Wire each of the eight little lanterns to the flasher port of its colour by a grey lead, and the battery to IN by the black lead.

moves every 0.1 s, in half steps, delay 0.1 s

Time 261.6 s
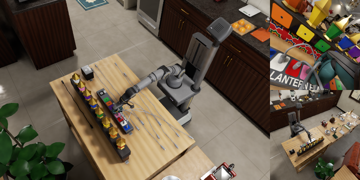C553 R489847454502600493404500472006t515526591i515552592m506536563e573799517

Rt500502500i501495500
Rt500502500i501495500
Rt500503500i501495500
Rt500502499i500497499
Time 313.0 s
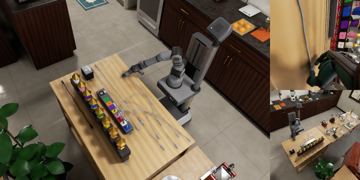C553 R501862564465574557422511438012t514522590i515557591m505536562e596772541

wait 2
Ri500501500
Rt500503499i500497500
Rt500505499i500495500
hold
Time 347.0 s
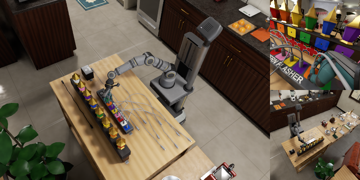C553 R471850479530587460423497437003t517528590i515548592m506537553e546793547

R503508499532500529500
R503510499532502529500
R501508498533502528500
R501508498529502523500
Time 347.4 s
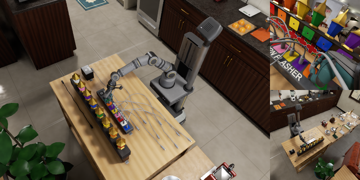C553 R471851479514596477423496436002t516529590i515548591m506537553e551788542

R501506498522500518500
R502508496514500512500t501513493i502488493
R501504498
R500504500t499498502i500502503m500499510
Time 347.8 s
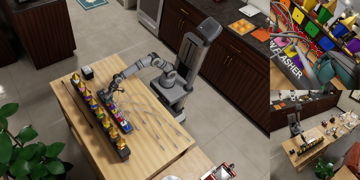C553 R471852479503600491423497436000t516534588i516543589m506537553e555786538

Rt499503502i500500502
Rt499501500i499500501
Rt501509495i501492495m500501500
Rt502515490i503485490m500500497
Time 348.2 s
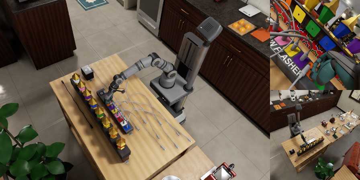C553 R471852479502600493423497436000t515534590i516544592m506536562e555786537

Rt502514492i503487491
Rt501509495i502491494m500500497
Rt501505498i501495497m500500497
Rt500501499i500499499
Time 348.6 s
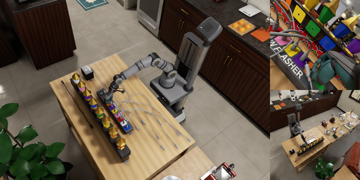C553 R471852479502600493423497436000t515535590i516542591m506536559e555786537

Rt500501499m500500497
R500496500t500501499i500499499
R500484500t500500499i500501499m499500500
R499470502498502499500t500498500i500504500m500500504
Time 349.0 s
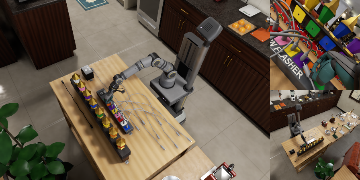C553 R471852479502600493423497436000t515534590i516543591m506537555e555786537

R500464504495506497500t500493500i499509501m500500504
R501466507490510493500t500496501i499506501
R502478510485514490500t500494500i499506500m500500504
R504488511481518488500
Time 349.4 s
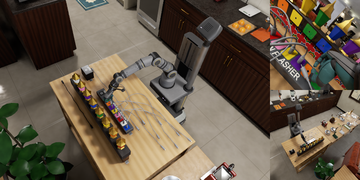C553 R471847480503599490421496438001t515529590i515550592m506536559e557785538

R504496511479520488500t500497500m500500502
R504498511480520486500t500498500i500502500m500500501
R504498511480518486500i500501500
R504500511480518486500t500498500i500501500
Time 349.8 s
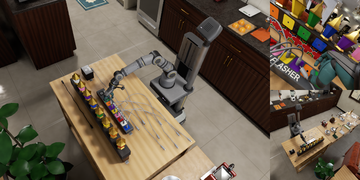C553 R472846481508597479415496448006t515526590i515553591m506536562e558783540

R504500511481520488500
R504500511481520488500i500501500
R504498511481520488500
R504498511480518486500t500498500i500502500
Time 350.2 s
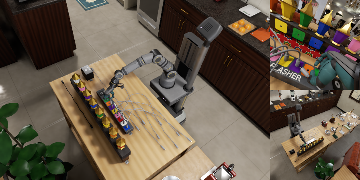C553 R473846482512594467409497458008t514524590i515554591m506536562e558782543

R505500513480518486500
R505500512480518486500
R505500513481520488500
R504500511481520488500t500498500i500502500
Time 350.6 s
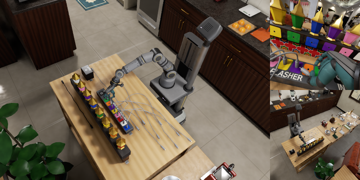C553 R474846484515588455405500468011t514523590i515556591m506536562e559781545

R504500511481520488500
R505500509480518486500i499502500
R503500508483516489500
R503500508487512491500
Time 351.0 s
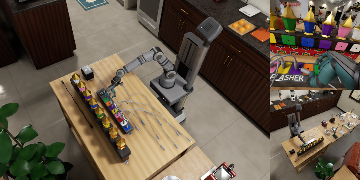C553 R474845485515582445402503478013t514521590i515558591m506536562e560780548

hold
hold
hold
hold
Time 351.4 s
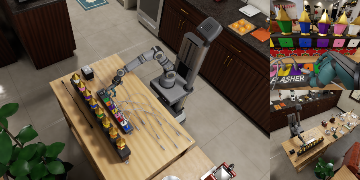C553 R475845486515577438401507484014t514521590i514558591m506536562e561779549

hold
R500508491498498499500
R501520480498496499500
R503534468496492498500t500503500i501497499m500500499
R503540463496490498500t500500501i500499500m499500500
R503540470496492498500t500503499i500497499m500500499
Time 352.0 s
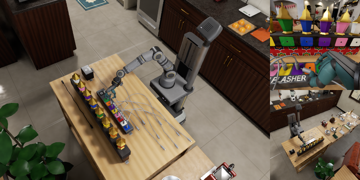C553 R475848483517576438402507482013t514521590i514558591m506536562e559781548

R504532484t500499500i500501500m500500501
R503520495
Ri500501501
R500504500
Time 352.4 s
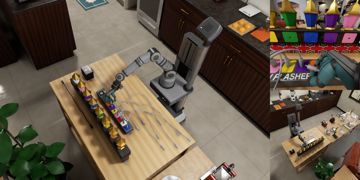C553 R476854480519575437403508479012t514522590i514557591m505536562e555784548

hold
Rt500502500i500498500
Rt500505500i500495500
hold
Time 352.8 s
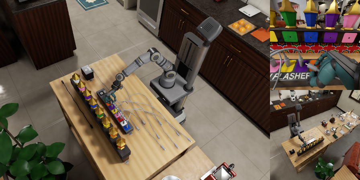C553 R476854480519575437403507479012t514522590i515557591m505536562e555784549

Ri500495500
Ri500495500
Rt500501500i500495500
Rt500502500i500495500
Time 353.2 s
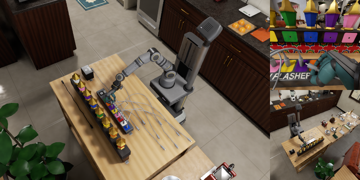C553 R476854480519575437403507479005t514526590i515551592m505536562e555784549

Rt500499499i500499499
Rt501503498i501497497m500500498
Rt501506497i501494496m500500497
Rt501507497
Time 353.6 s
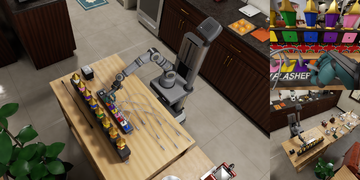C553 R476854480519575437403507479004t514526590i515549592m505536562e555784549

Rt501505499i501495499m500500497
hold
Rt500503499i500497499m500500497
hold
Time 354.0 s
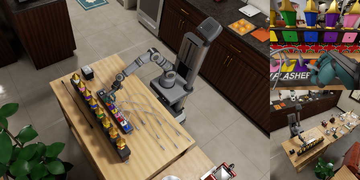C553 R476854480519575437403507479003t515527590i516548591m506536558e555784549

Rm500500497
hold
Rm500501498
hold
R500502500
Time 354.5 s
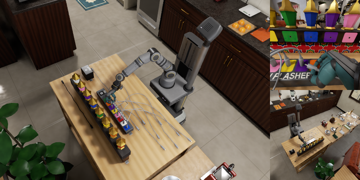C553 R476854480519575437403507479003t515527590i515548591m506537554e555784549

hold
hold
R499490502t501504498
R498480504500498500500t501505498i501495498
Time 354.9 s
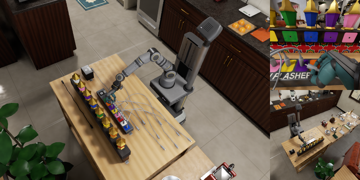C553 R476854480519575437403507479003t515527590i515548591m506537554e555784549

R497468505504496506500i501496498m500500499
R498464508511494514500t500503499i500497499
R502464510517492524500
R505466509522490529500
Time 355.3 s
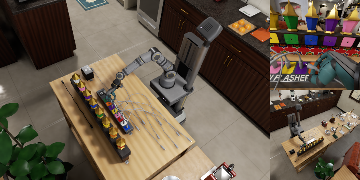C553 R476850481517578440403504477003t515527590i515548591m506537553e557782548

R506466510525488535500i501497498
R506464510527488536500
R508464511527488536500
R508466511527488536500
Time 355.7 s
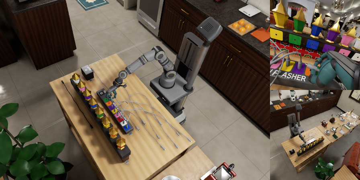C553 R476844483504588453405489470003t515527590i516548591m506537553e562778548

R508466511527488536500
R508466511527488536500
R508468511527488536500
R508468511527488536500
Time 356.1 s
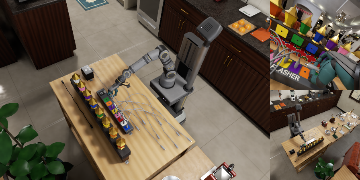C553 R477838485488594467412475460003t515527590i516548591m506537553e569775547

R506468510527486536500
R508468511527486536500
R508470511527486536500
R508474511527486536500
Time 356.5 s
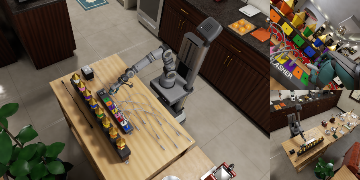C553 R478833487470593480422464449003t515527590i516548591m506537553e575773548

R507478508525484535500
R505484507524480532500
R505492507524476532500
R505496507523474531500
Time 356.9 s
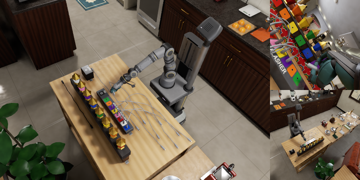C553 R479830489453588490436458436003t515527590i516548591m506537553e579771550

R506498505521472530500
R507500504522470529500
R505500503522468529500
R505500503522468529500
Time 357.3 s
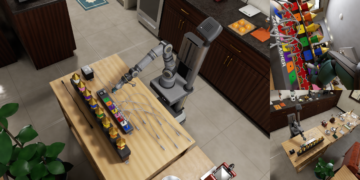C553 R479829490441581492452458423003t515527590i516548591m506537553e576772558

R504500504520470528500
R506502505520470528500
R504502504520470528500
R504504504520470528500
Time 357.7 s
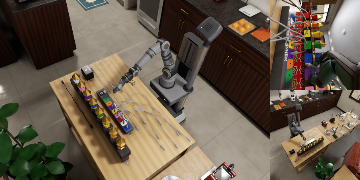C553 R480829490430571490474462411003t515527590i516548591m506537553e573774567

R504506502521468526500
R503508499522466524500
R501510494521464521500
R500514491520462519500
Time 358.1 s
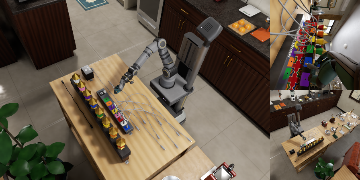C553 R481830490421559483500473404003t515527590i516548591m506537553e568779576

R499518488519460516500
R498520486518460513500e437588551
R497520483519460512500
R495522482519460512500
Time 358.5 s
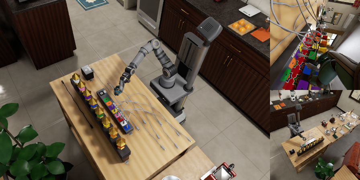C553 R481832489421555473521483404003t515527590i516548591m506537553e558792586

R485528477517462511500
R474536471515466510500
R463542466513474506500t501503499
R460542467509482504500
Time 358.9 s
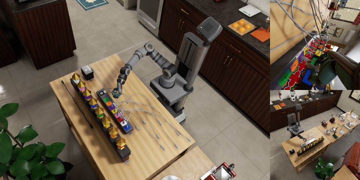C553 R479836484425553461543495410003t515527590i516548591m506537553e548807588

R463538471505490503500
R468532475
R477520484502498501500
R485512490
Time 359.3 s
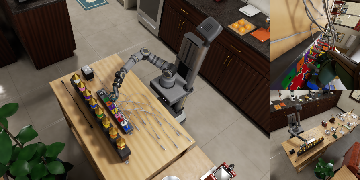C553 R472844479427553457551499414003t515527590i516548591m506537553e541815582

Rt500504499i500496498
hold
hold
hold
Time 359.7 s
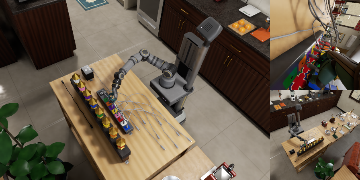C553 R471845478427553457551500414003t515527590i515548591m506537553e539816581

hold
R498500499498500504500
R498502499497500505500
R498504499496500509500
R498504499496500509500
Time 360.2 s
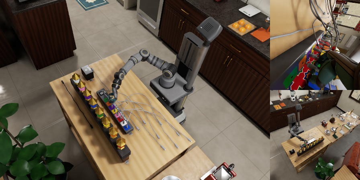C553 R470845478426551456551500414003t515527590i515548591m506537553e539817581

R498506499496500509500
R498506499497500510500
R498508499
R498510499
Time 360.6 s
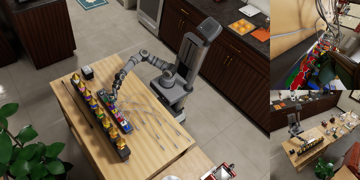C553 R470846478423546455551501414003t515527590i515548591m506537553e539819582

R498510499499500502500
R500510500
hold
Ri501495498
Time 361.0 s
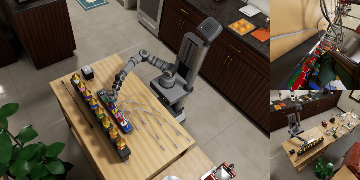C553 R470847478423545455551501414003t515527590i515548591m506537553e539820582

Rt501505498
Rt501506498i501493497
Rt501507497
R498504499t502510496i502491495
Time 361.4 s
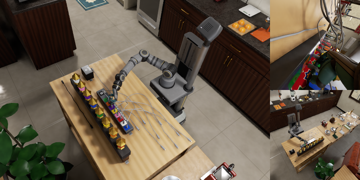C553 R470847478423545455551501414003t514527590i515548591m506537553e539820583

Rt502515493i503486491
R498506499t502516492i503485490
R497508501t503515492i503484490
R499512502
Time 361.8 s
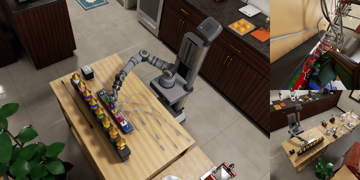C553 R470848477423545455551501414001t514529589i516548591m506537553e539820582

R499514502m500501500
hold
R497512501
hold
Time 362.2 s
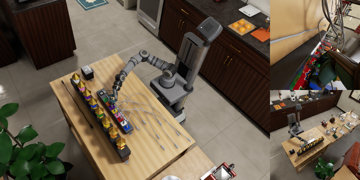C553 R470848478423545455551501414002t514529589i515548591m506538553e539820583

hold
R496512500t504516492i504484489
R495512497
Ri504483489
R495512497
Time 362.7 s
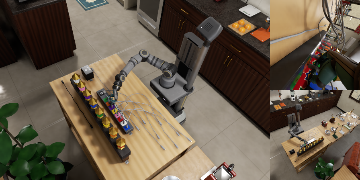C553 R470848477423545455551501414002t514529589i515548591m506538553e539821582

R494512499
hold
R496512500
hold
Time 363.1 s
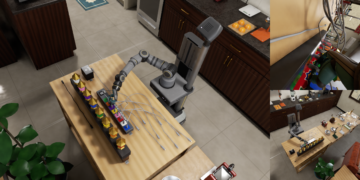C553 R470849477423545455551501414001t514529589i515548591m506538553e539821582

hold
R499506502
R498500504t503512495i503487493
Rt501504498i501495498
Rt500499500i500500499
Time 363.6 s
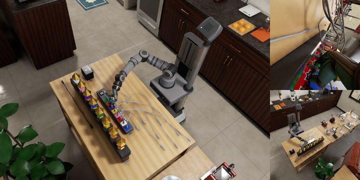C553 R470848477423545455551501414002t514529589i515548591m506538553e539820582

Ri500501500
Rt500498500i500501500
Rt500498500i500502500
Rt500498500
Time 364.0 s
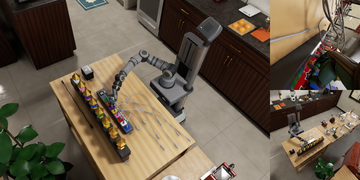C553 R470849478423545455551501414005t514527590i515550592m506538553e539821582

Ri500501499
R500498500t500500499
R500498500499504493500t500501500
R500498500501508485500
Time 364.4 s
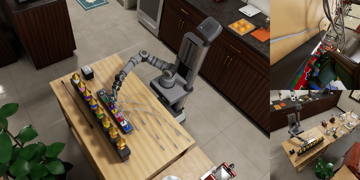C553 R470849478423545455551501414007t514525589i515551591m506538553e539821582

R498496499502514474500t500501500
R498494499503518468500
R498492499503520463500
R498492499503522462500i499502500m500500501
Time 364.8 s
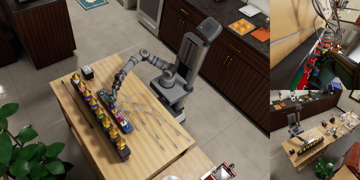C553 R470848478426554460545496411006t514526589i515551591m506538553e539816580

R499492497502522459500m500499502
R498492499502522459500
R499492497502522461500m500499502
R498490499503522462500i499502501m500500501
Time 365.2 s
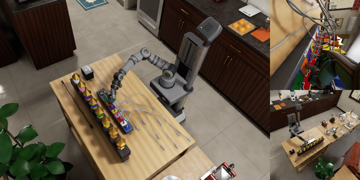C553 R470848478438573471530488405006t514526589i515552591m506537555e540808575

R498490499503522462500t501499501m500500504
R498490499503522462500m500500505
R498492499502522461500i500502501m500500505
R498494499502522461500i500501500m500500505
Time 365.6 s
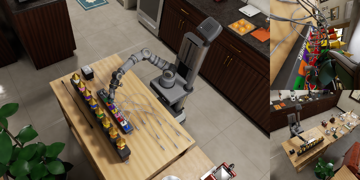C553 R470847478451584478517485403007t514525590i515554592m506537558e541804570

R498494499502520461500i500499500m499500504
R497494501503520462500m499500504
R497494501503520462500
R497496501503520462500
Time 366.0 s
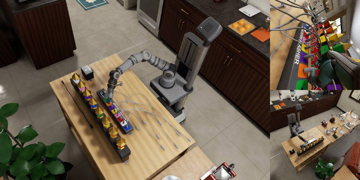C553 R470846478472595485499484401008t515525590i515554592m505536564e540803564

R497498501502518465500
R497500501503516472500
R497500501502510483500m501500500
Rm501500499
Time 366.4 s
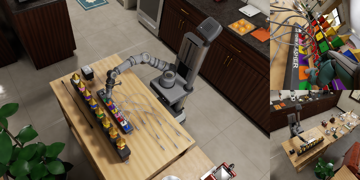C553 R471846479489599489486487402008t515525590i515554592m505536564e539804558

hold
Rm500500499
Rm500500499
hold
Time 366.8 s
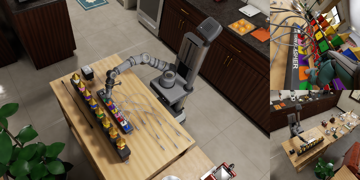C553 R471846479491599489485488402007t515525590i515554592m506537563e538804557

Rm500500499
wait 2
R498498499501500507500i500501500m499500499
R496498498505500518500
R495498497507500530500
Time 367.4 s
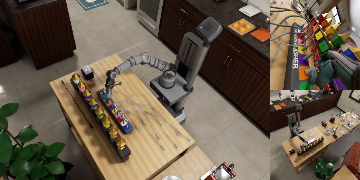C553 R471846478489599490485488402008t515525590i515554592m505537562e539804557

R495498497508500538500
R493498496510500543500
R493498496510500543500
R493498496510500538500
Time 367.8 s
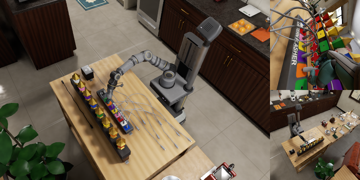C553 R469846478468595495487490401008t515525590i515555592m505537562e542798559

R496498496507500530500m500500501
R497498496505500518500m501500501
hold
hold
